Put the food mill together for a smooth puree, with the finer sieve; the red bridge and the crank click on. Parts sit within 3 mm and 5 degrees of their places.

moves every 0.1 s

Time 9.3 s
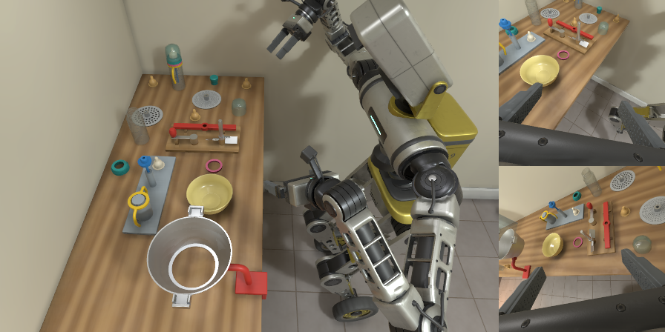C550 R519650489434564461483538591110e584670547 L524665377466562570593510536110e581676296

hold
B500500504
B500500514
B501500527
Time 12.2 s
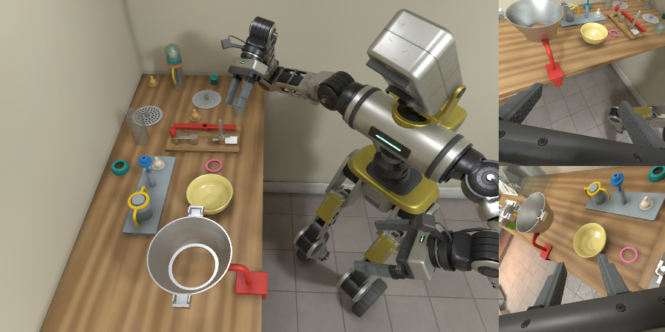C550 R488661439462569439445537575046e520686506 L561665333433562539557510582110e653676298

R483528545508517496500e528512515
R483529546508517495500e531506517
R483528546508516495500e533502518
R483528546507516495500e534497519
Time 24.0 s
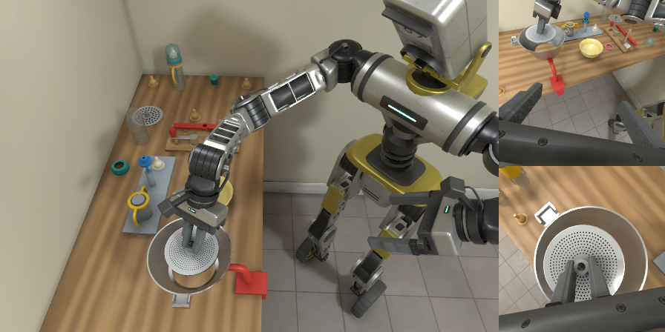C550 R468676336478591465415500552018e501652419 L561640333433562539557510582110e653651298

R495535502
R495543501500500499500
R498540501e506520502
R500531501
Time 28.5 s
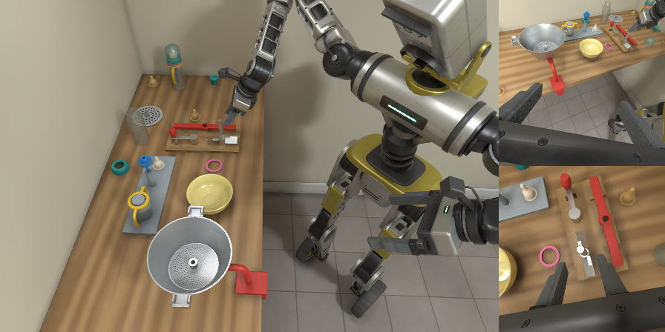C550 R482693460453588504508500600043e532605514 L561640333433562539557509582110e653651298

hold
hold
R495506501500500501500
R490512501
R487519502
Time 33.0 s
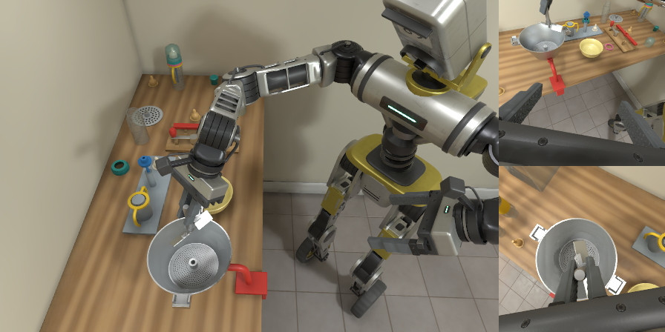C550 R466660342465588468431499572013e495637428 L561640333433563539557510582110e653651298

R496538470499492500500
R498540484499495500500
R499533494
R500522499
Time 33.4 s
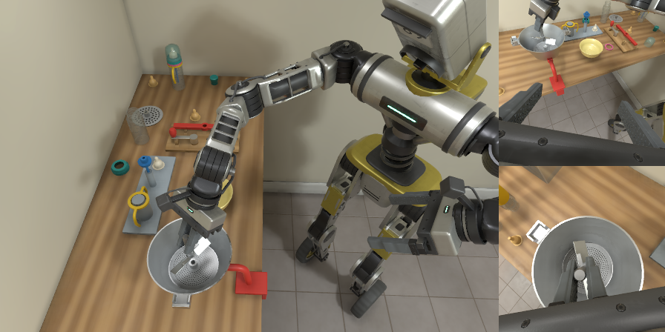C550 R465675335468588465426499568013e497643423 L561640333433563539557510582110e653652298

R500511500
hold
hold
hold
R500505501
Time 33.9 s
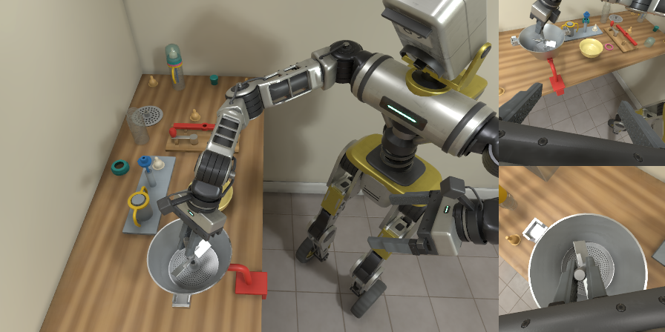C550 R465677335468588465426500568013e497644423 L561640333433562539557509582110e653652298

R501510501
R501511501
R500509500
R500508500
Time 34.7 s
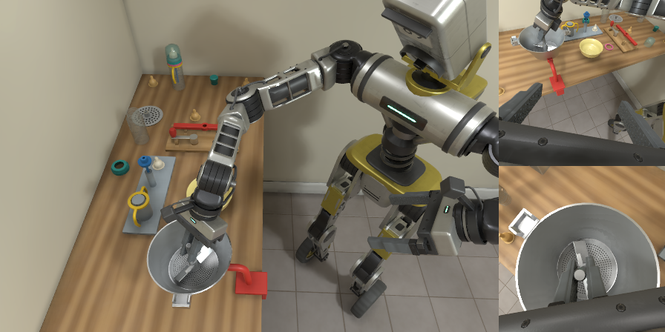C550 R465684335468588465426500568013e497648424 L561640333433562539557509582110e653652298

R500501501
hold
hold
R500501500500500500531
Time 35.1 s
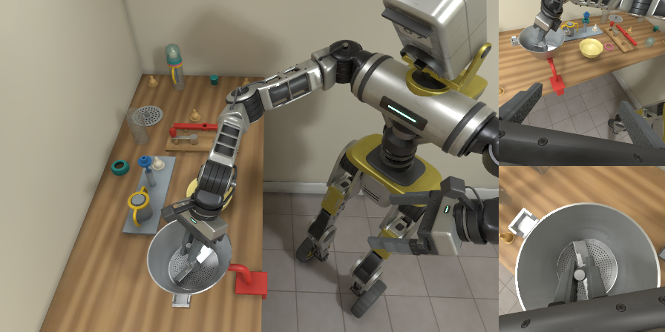C550 R465684335468588465426500568013e497648424 L561640333433562539557510582110e653652298

hold
hold
hold
R500494500
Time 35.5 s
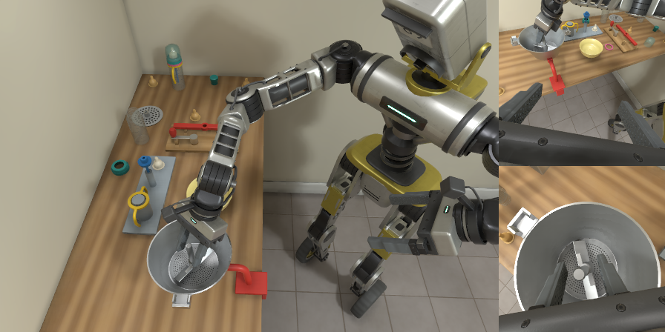C550 R465685336468588465426500568044e497649424 L561640333433562539557509582110e653652298

R500485500
R500472503
R500461508500501500500
R500460519500504500511
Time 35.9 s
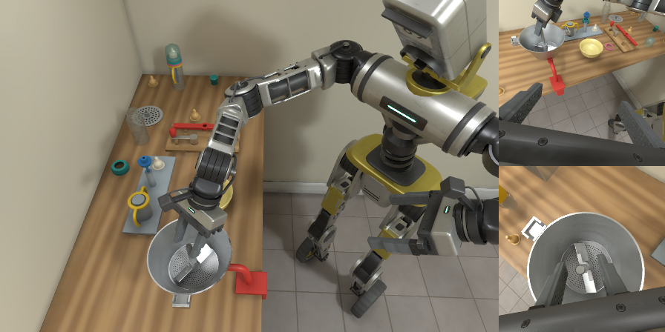C550 R465674337467588465427500568044e496643425 L561640333433562539557509582110e653652298

R500469534500507500500
R499484547501510500500
R499496553500511500500
R499506554500512499500
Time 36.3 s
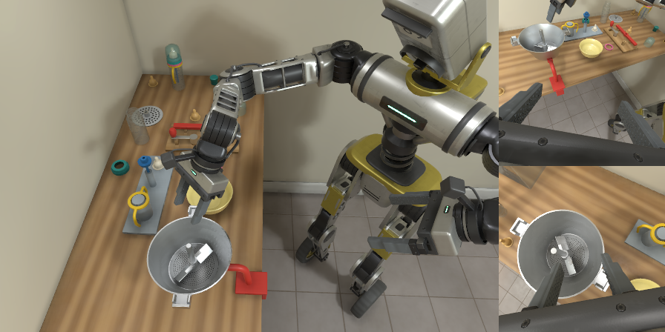C550 R465665355462587469436500577055e492642440 L561640333433562540557509582110e653652298

R499513554500512499500
R500516553500512500500
R500518553501512500500
R500520553501512499500
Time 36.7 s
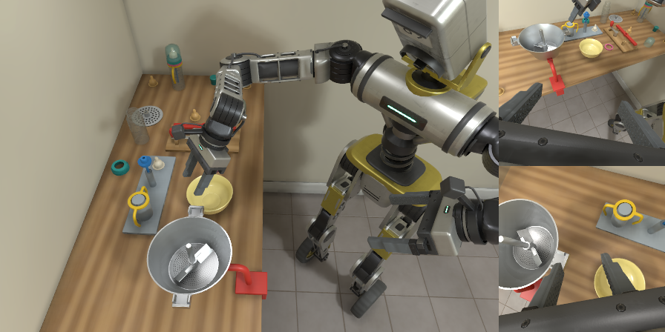C550 R465671379457587477451500587055e491645460 L561640333433562540557509582110e653652298

R500521552500512499500
R499520551500512500500
R499519551500512500500
R500520552500512500500
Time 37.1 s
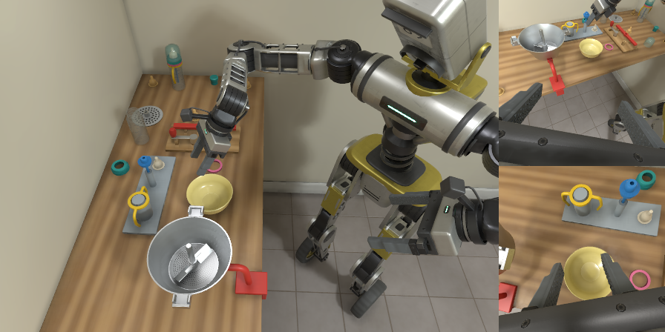C550 R465679401454587484468500595055e496646480 L561640333433562540557509582110e653652298

R500520552501511500500
R499520551501511499500
R499519551500512499500
R499519552500512500500
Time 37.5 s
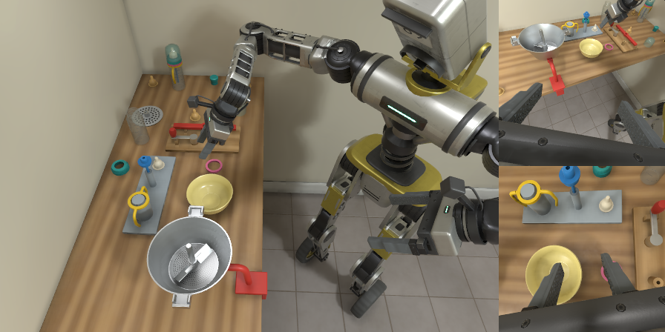C550 R465688424452588493485500599055e506641498 L561640333433562540557509582110e653652298

R499520552500512500500
R498520552500512500500
R498519551500512500500
R498519551500511500500
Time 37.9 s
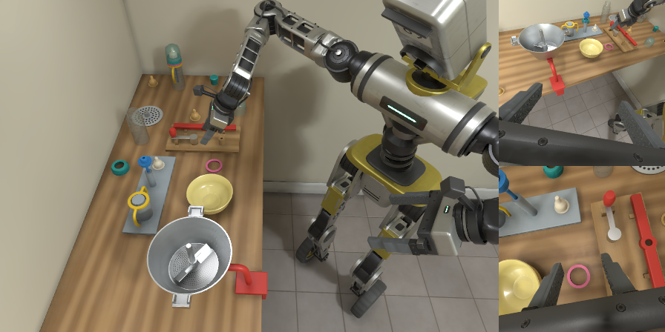C550 R464697446451587501503500600055e517630510 L561640333433562539557509582110e653652298

R498520551500511500500
R497520551500511500500
R497520549501509500500
R497519542501506500500
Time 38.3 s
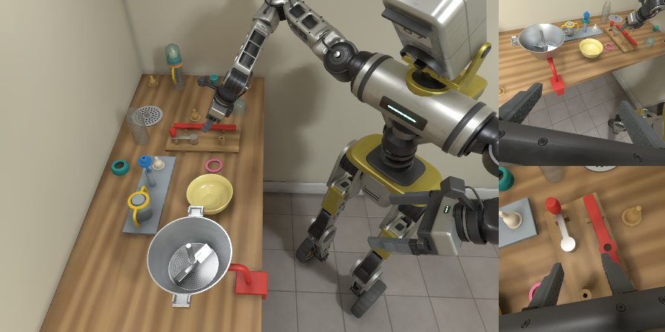C550 R463705468452587509518500598055e525621515 L561640333433562539557509582110e653652298

R497517533
R497515521
R496514509
R497510502
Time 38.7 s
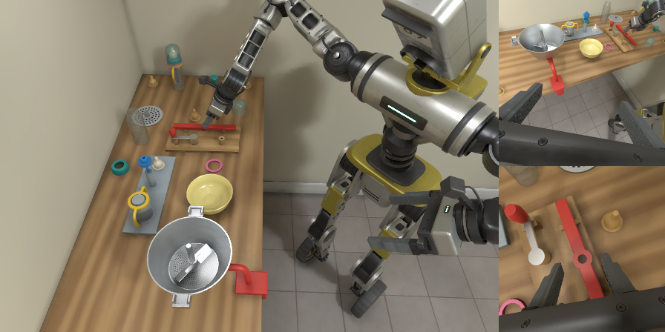C550 R462712478452587510521500598055e526620515 L561640333433562539557510582110e653652298

R499505500
R500501500
hold
hold
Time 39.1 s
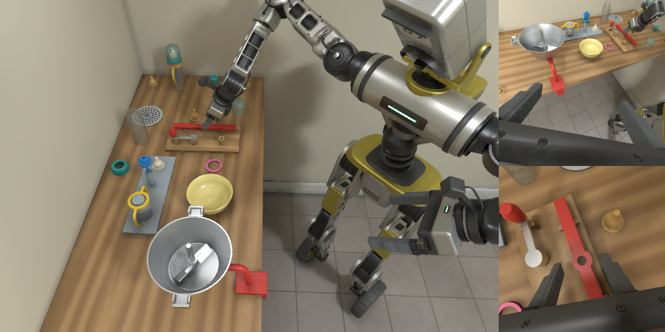C550 R462713479452587510521500598055e525621515 L561640333433562539557510582110e653652298

R498505500500501500500
R496511500
R495513501499501500500
R496510501
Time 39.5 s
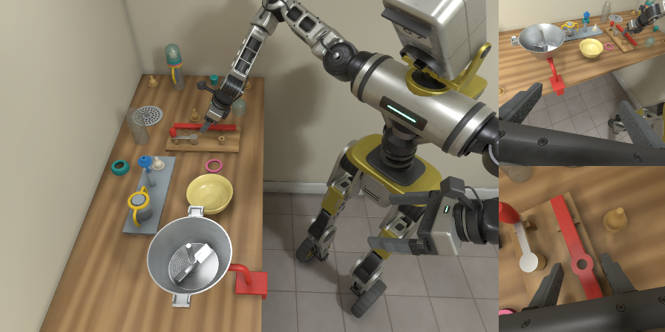C550 R460718479452587510522500598055e523623514 L561640333433562539557509582110e653652298

R498507500
R499505499
hold
hold
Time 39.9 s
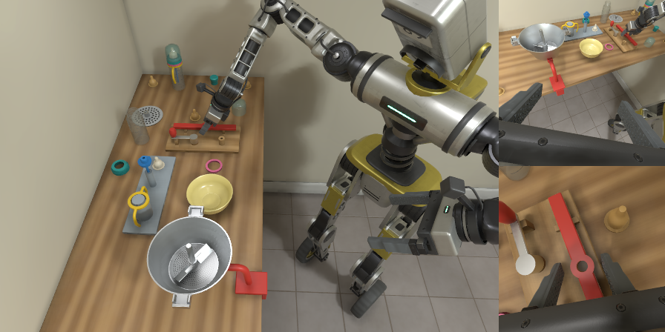C550 R459719479452587510522501598055e522624514 L561640333433562539557510582110e653652298

R500500501500500500460
R500500500500500500460
R500500500501500500460
R500500500500500500490
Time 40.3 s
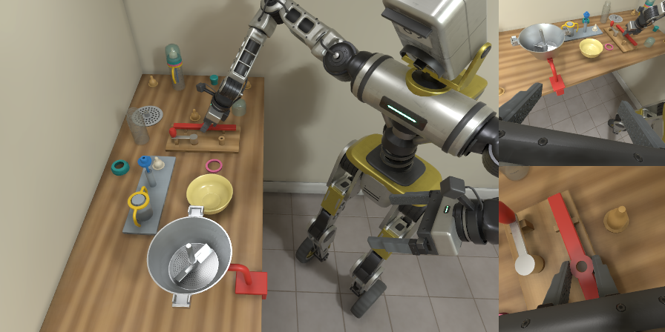C550 R459719479452587511522500598030e522624514 L561640333433562539557510582110e653652298

R500498500500500500490
R500491500500500500490
R500482499
R500472499
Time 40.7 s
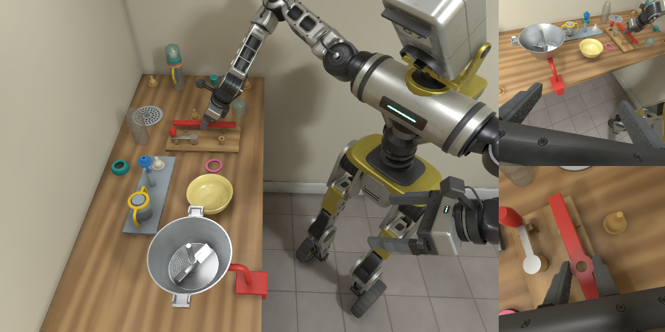C550 R460714479452587510522500598030e524622514 L561640333433562539557509582110e653652298

R500465495
R500460483500499500500
R501460471500496500500
R501464462500491500500
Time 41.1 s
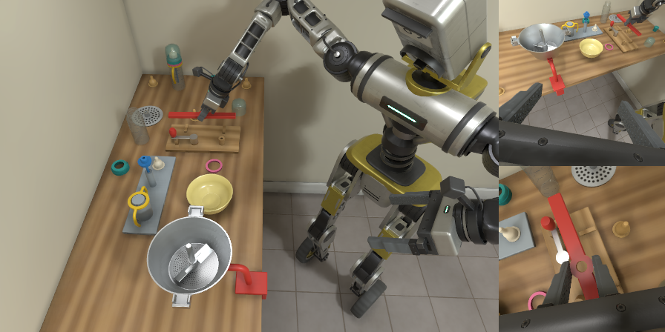C550 R460697470452587508518500598030e527618516 L561640333433562539557509582110e653652298

R501469456500487500500
R501474452500484500500
R502477451500482500500
R502479451500482500500
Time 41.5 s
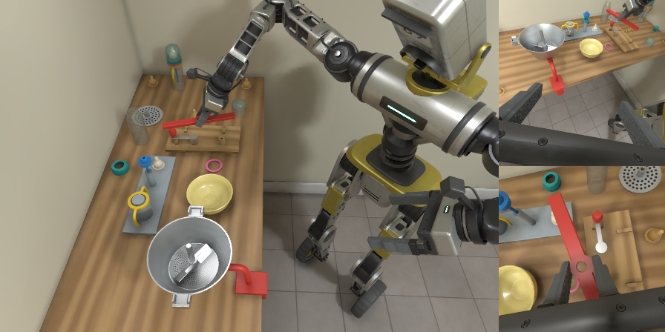C550 R460686449452587497493500600030e522623513 L561640333433562539557510582110e653652298

R502481450500482500500
R502482449499481500500
R501483449499481501500
R502483449500482501500e473524473
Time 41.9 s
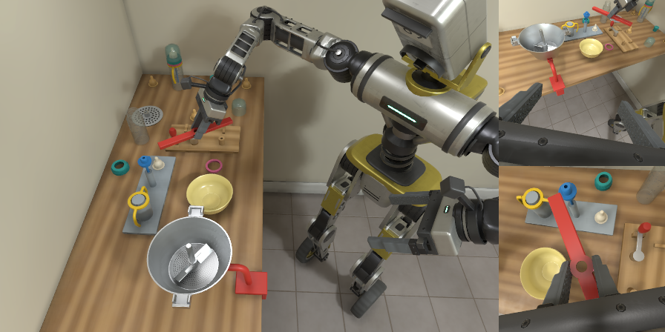C550 R461678427454587483465500594030e512634506 L561640333433563539557510582110e653651298

R503484449500482500500
R503484448500482500500
R503486449500482500500
R503486449500482501500
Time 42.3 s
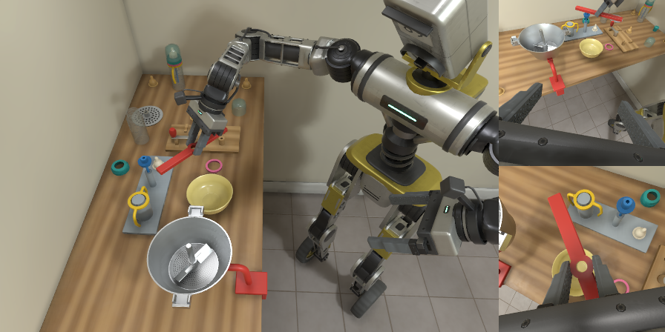C550 R462672404461588472441500581030e500643490 L561640333433562539557510582110e653651298

R503487449499481501500
R504487449499481500500
R504488448500482500500
R504490448500482500500
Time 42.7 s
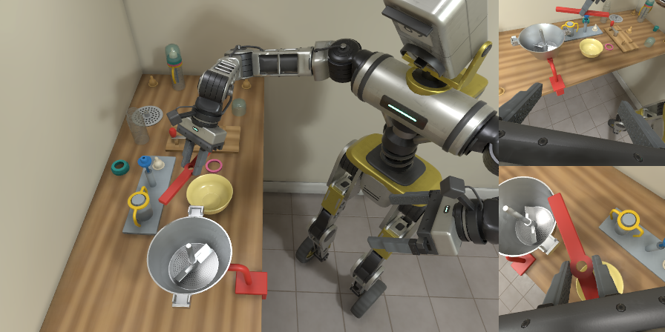C550 R464666382470588462421500561030e493647470 L561640333433563539557510582110e653651298

R503491448499482500500
R503493449499482501500
R504496448500482501500
R503501448500483500500
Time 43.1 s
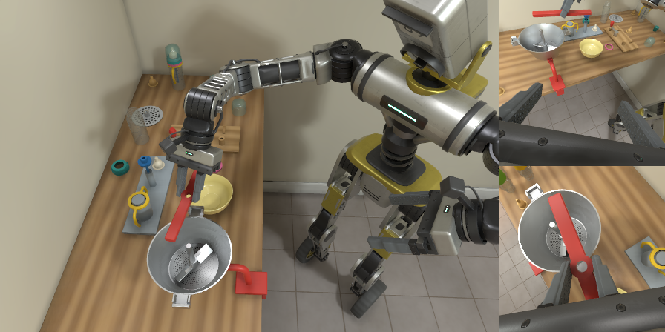C550 R465664359482588455407500537030e491646450 L561640333433563539557510582110e653651298

R502506449499484500500
R501509453499488501500
R501511459499493501500
R500510470
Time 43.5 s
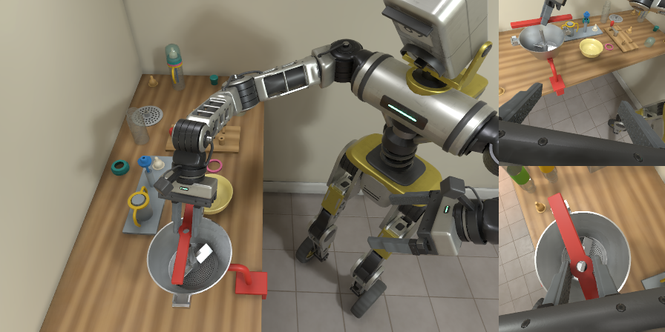C550 R466668340490587452402500522030e494644431 L561640333433563539557510582110e653651298

R499509482500500500500
R499505493
hold
R500500501
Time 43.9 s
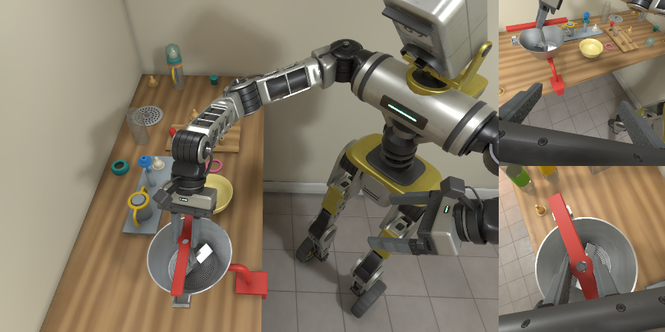C550 R465670336489587452403500522030e496644427 L561640333433562539557510582110e653651298

hold
R500501500
R502505500
R503509501500499500500
R502510501
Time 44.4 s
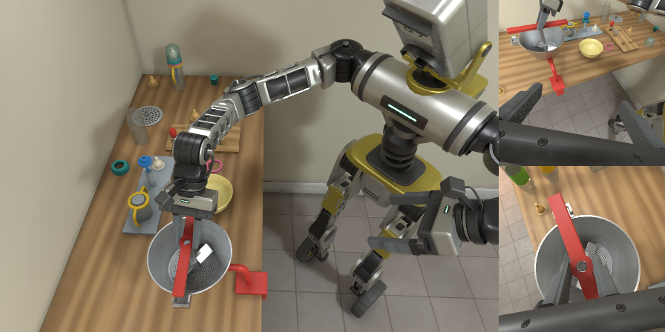C550 R466672337489587452402500522030e496645427 L561640333433562539557509582110e653651298

R501510500
R500511498499500500500
R499511498498500500500
R499511498498500500500
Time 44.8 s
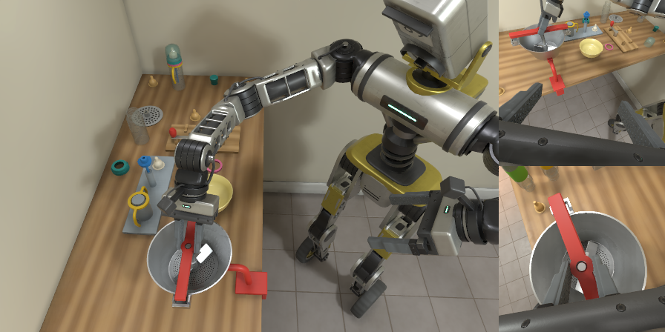C550 R466677336490587451402501522030e496648428 L561640333433562539557509582110e653651298

R500510499
R500508499
R500506500
R500506504501500500500
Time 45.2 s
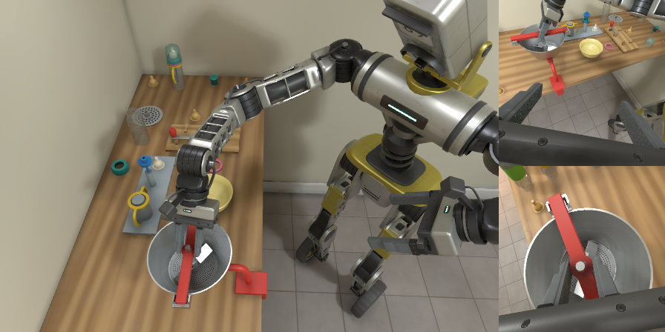C550 R466680336489586450402501522030e496650429 L561640333433562539557510582110e653651298

R500506506503500500500
R500510504504500500500
R500513500504499499500
R500517500
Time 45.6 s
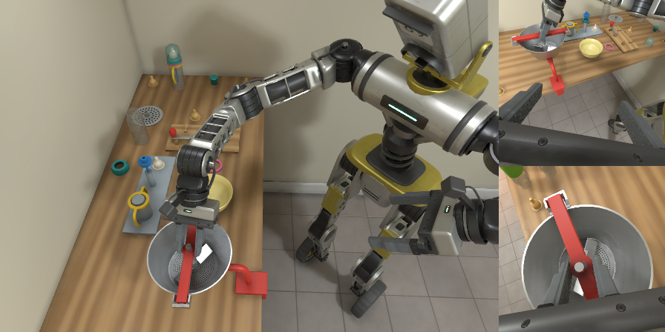C550 R466681336490587452403501522030e496650428 L562640333433562539557510582110e653651298

R500523501504499499500
R500526501
R500528501505499498500
hold
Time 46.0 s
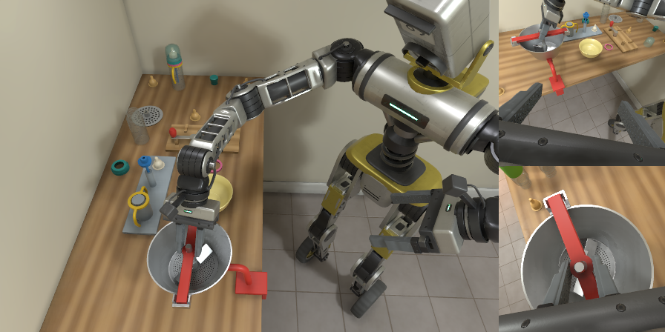C550 R466681336489587451403501522031e496650428 L562640334432562539557510582110e653651298

hold
hold
hold
R500518501504499499500
R500512501503499499500
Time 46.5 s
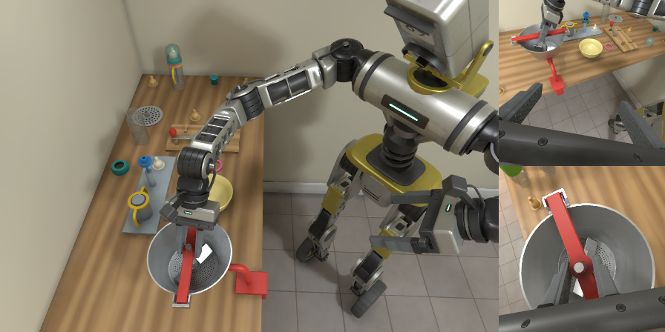C550 R466682336489587452403500522030e496650428 L562640334432562539557510582110e653651298

R500505500501500499500
R500498500500500500500
R500497500
hold
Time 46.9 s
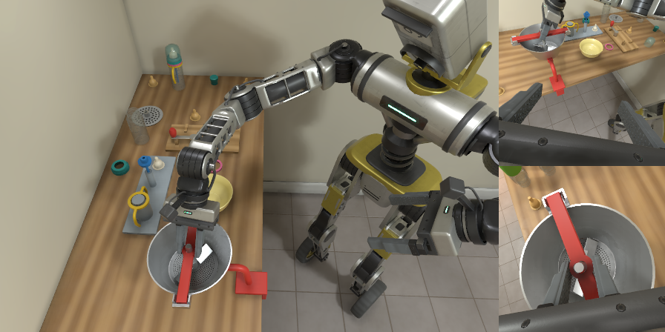C550 R466682336489587452403500522030e496650429 L561640333433562539557509582110e653651298

hold
R500497500500500500525
hold
hold
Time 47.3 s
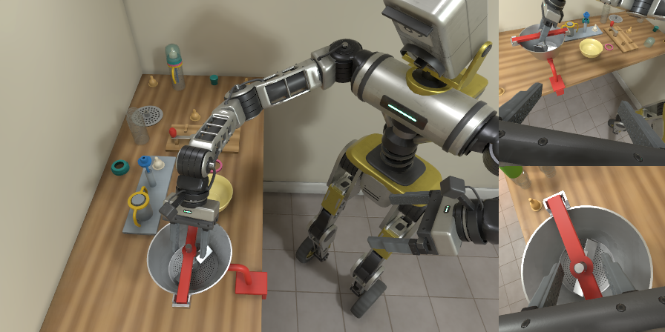C550 R466681336489587452403500522055e496650429 L561640333433562539557510582110e653651298

hold
R500497501
R501487503
R501477509
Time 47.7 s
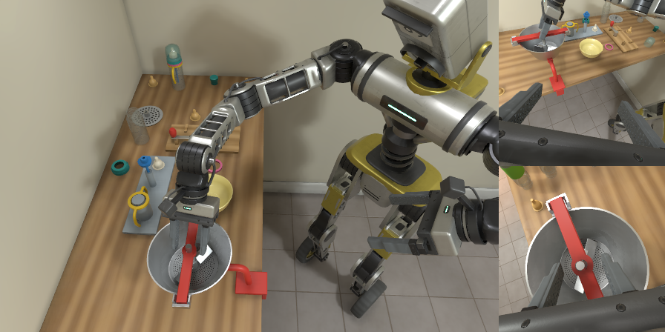C550 R466677337489587452403500522055e496649429 L561640333433562539557510582110e653651298

R501473517500501500500
R500478529500504500500
R498487543500509500500
R497495552500513500500
